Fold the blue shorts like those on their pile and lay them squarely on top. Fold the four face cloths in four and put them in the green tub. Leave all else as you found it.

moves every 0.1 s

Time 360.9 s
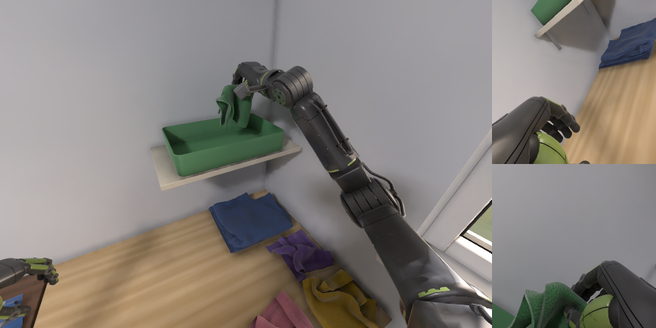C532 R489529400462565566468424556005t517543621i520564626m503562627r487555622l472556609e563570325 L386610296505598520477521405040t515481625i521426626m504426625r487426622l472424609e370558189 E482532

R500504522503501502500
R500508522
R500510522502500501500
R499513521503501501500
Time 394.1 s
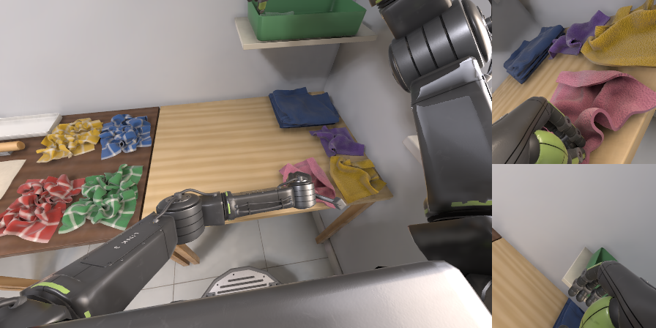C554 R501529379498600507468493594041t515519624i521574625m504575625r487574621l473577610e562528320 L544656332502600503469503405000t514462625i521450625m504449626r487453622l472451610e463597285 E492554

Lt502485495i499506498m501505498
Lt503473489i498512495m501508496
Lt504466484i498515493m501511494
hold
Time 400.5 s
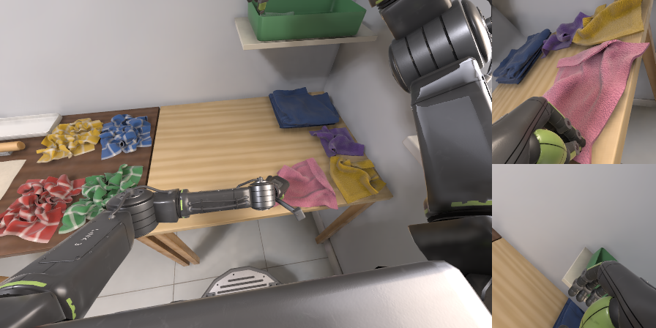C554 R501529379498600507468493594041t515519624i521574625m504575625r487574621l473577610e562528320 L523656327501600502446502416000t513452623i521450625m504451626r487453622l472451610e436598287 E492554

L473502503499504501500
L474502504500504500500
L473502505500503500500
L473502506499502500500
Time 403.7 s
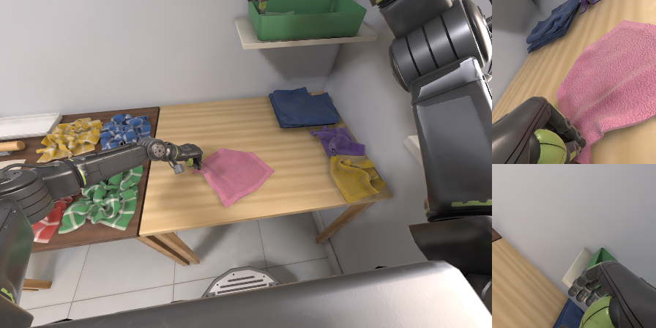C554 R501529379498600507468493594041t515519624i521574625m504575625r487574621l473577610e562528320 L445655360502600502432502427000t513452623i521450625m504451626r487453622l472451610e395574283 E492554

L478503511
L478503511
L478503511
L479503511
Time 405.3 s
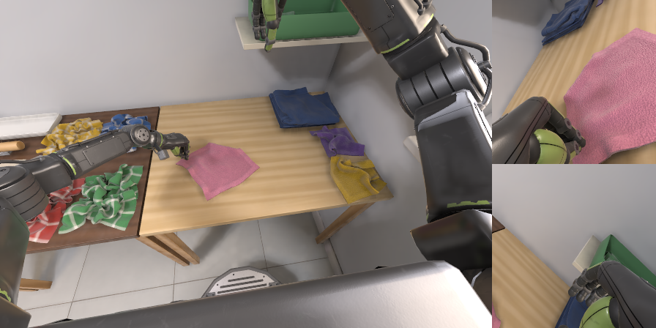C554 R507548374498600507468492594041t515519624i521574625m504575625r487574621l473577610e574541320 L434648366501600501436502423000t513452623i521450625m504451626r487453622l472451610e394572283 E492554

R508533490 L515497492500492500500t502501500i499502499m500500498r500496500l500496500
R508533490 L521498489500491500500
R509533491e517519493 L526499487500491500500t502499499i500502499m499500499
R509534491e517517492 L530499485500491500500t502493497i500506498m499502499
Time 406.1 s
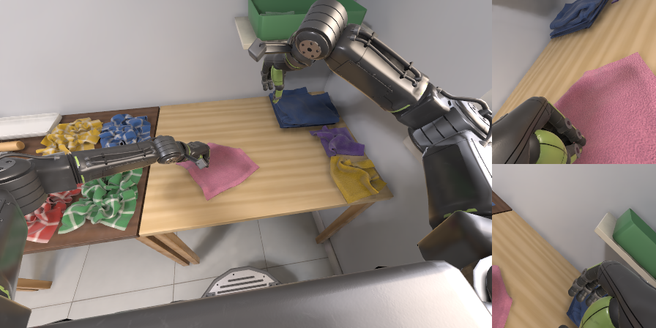C554 R514578366497600507468492594041t515519624i521574625m504575625r487574621l473577610e589559313 L456648357500600501458501409000t513455623i522449626m503450626r487449622l472448610e395569285 E492554

R507534492 L520501489500491500500t501501500i500501500
R508534493 L515508491501494500500
R508533493 L511515493501496500500t500500499m499500500e509512501
R506526494 L508517494
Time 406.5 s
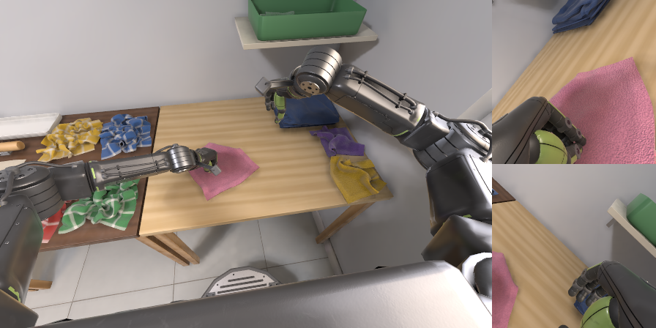C554 R517593364497600507468493594041t515519624i521574625m504575625r487574621l473577610e594566308 L463653354500600502467502406000t513455622i523449626m503449626r487449622l472448610e398575286 E492554

R504518496 L505514496500499500500
R502509497 L501508498
R500502498 L500502498t502490496i499509496m501505498r500504500l501504500
Lt504479491i498514494m501508497
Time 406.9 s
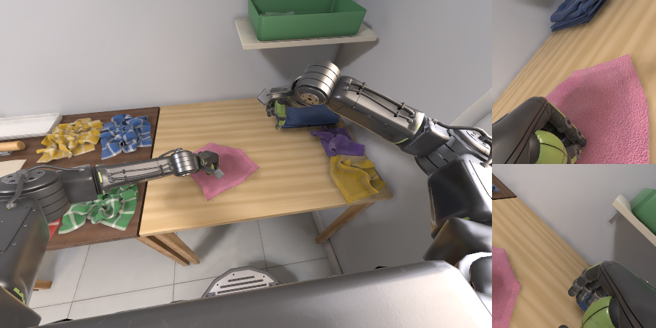C554 R518597363497600507468492594041t515519624i521574625m504575625r487574621l473577610e596569306 L463655353500600502467502406000t513455621i523451625m503451625r487451622l472449610e400577286 E492554

L500502498t504474488i497517492m502509496
Lt504476489i495514494
Lt503483491i495510495
R498499499 Lt504484492i498514494m501507497
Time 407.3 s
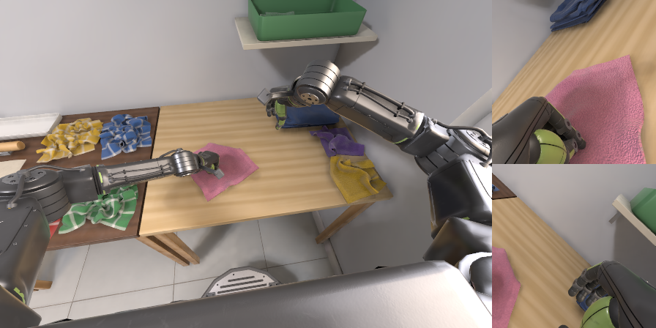C554 R518597363497600507468493594041t515519624i521574625m504575625r487574621l473577610e596569307 L464655353500600502467502406000t513446619i521453625m503452625r487453622l473451610e400577286 E492554

R498499499
R498499499 Lt505484492i498515493
hold
hold
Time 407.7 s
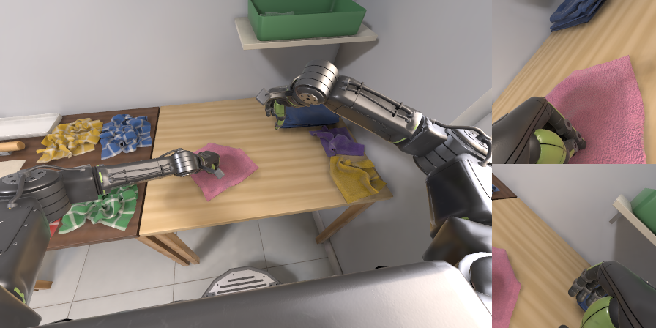C554 R517597363497600507468493594041t515519624i521574625m504575625r487574621l473577610e595569307 L464655353500600502467502406000t513446620i522453624m503453625r487453622l473451610e400577286 E492554

Lt505483491m502507496
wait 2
L498501495
L497501491499501500500
L496501486499502500500
L496501482500503500500
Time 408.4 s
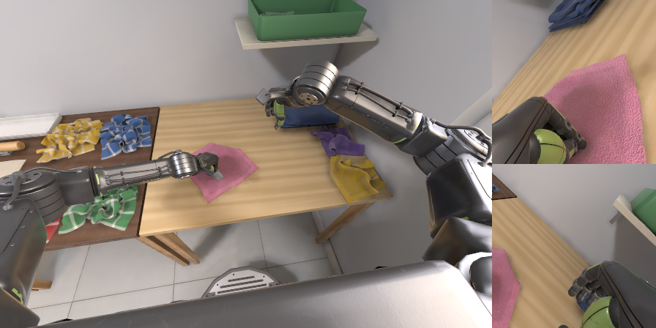C554 R517597363497600507468493594041t515519624i521574625m504575625r487574621l473577610e595569307 L463655351500600502466502406000t513446620i522453625m502453625r487453622l473451610e398577284 E492554

L496501480500503500500
L497501480499503500500
L497502481499503500500
L496502481500504500500
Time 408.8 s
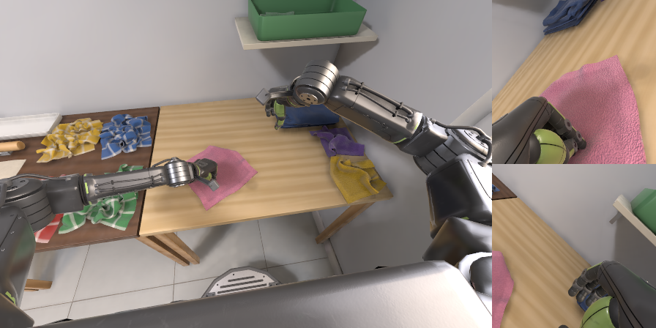C554 R517597363497600507468493594041t515519624i521574625m504575625r487574621l473577610e595569307 L463655343501600502462502408000t513446620i522453625m502453625r487453622l473451610e394578281 E492554

L496501480500504500500
L497501480499503500500
L497502481499503500500
L497501481499504500500e492497494
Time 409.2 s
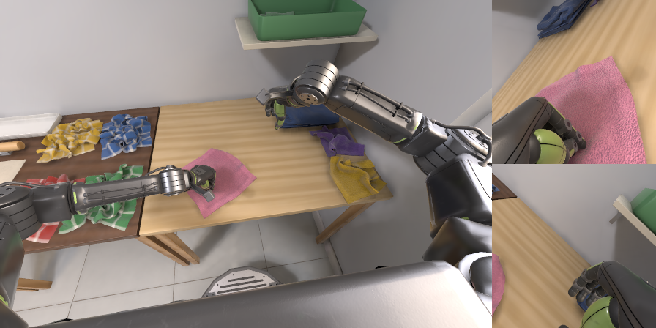C554 R517597363497600507468493594041t515519624i521574625m504575625r487574621l473577610e595569307 L462655336501600502457502410000t513446620i522453625m502453625r487453622l473451610e390578277 E492554

L497501480499504500500e492496494
L497501481500505500500
L498501481500505500500
R500499499 L498501480499505500500
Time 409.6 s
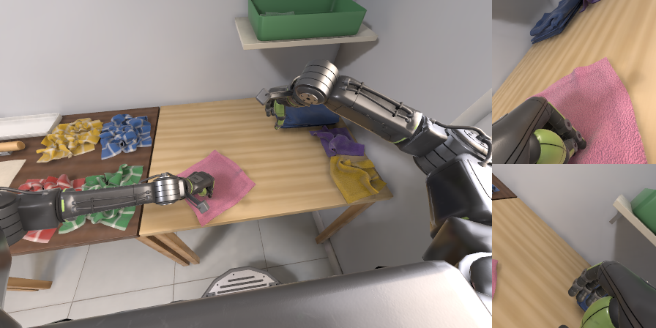C554 R517597363497600507468493594041t515519624i521574625m504575625r487574621l473577610e595569307 L461655329501600502451502413000t513446620i522453625m502453625r487453622l473451610e387577273 E492554

L498501480499505500500
L498501481499505500500
L498501481499505500500
L498501481500505500500
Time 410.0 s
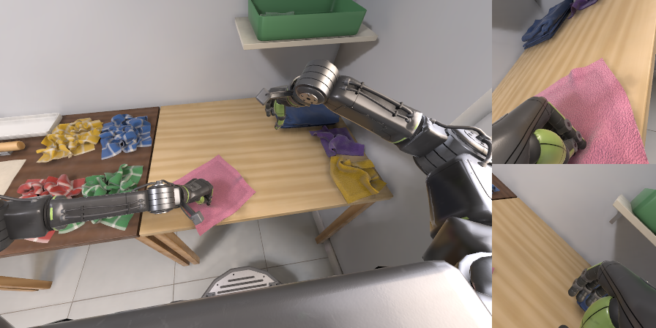C554 R517597364497600507468493594041t515519624i521574625m504575625r487574621l473577610e595569307 L461655321501600502445502417000t513446620i522453625m502453625r487453622l473451610e384576270 E492554

L498501484500504500500
L499501488
L499501493499501500500
L499501496
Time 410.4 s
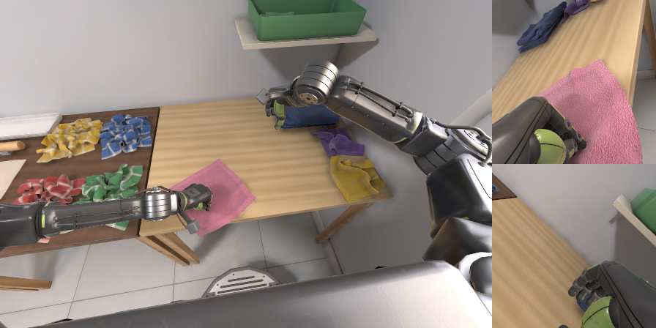C554 R517597364497600507468493594041t515519624i521574625m504575625r487574621l473577610e595569307 L461655317501600502442502419000t513446620i522453625m502453625r487453622l473451610e382576268 E492554

hold
hold
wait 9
L499502501500502500500
L499502505500503500500
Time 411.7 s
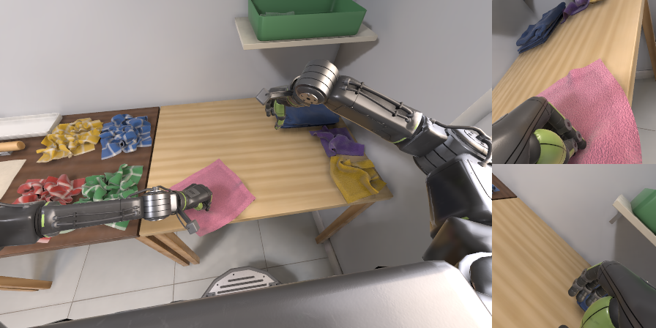C554 R517597364497600507468493594041t515519624i521574625m504575625r487574621l473577610e595569307 L461656317501600502440502420000t513446620i522453624m503453624r487453622l473451610e382576268 E492554

L498502509500504500500
L498502512500506500500
L498502514500507501500e507485517
L499502515500508501500e509484519
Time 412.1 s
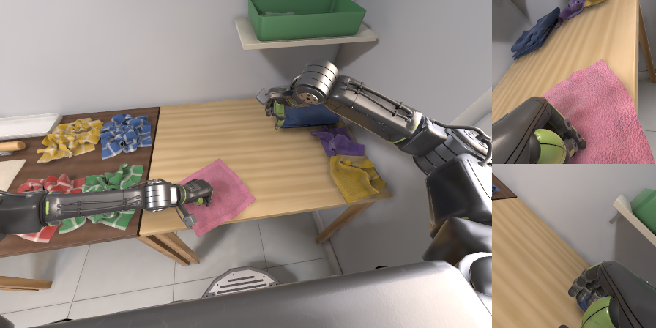C554 R517597364497600507468493594041t515519624i521574625m504575625r487574621l473577610e595569307 L461656322501600502434502425000t513446620i522453624m503454624r487453622l473451610e384572273 E492554

L499502515500508500500
L499502514500508500500
L498502514500507500500
L498502515500507500500
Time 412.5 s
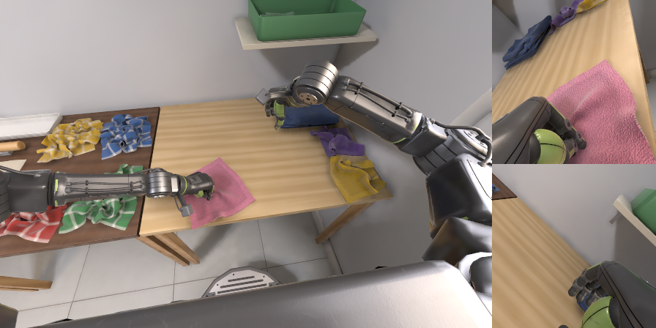C554 R517597364497600507468493594041t515519624i521574625m504575625r487574621l473577610e595569307 L461656329502600501426502433000t513446620i522453624m503454624r487454622l473451610e388565281 E492554

L499502515500508501500
L499502514500507501500
L499502512500506500500
L498502509500504500500
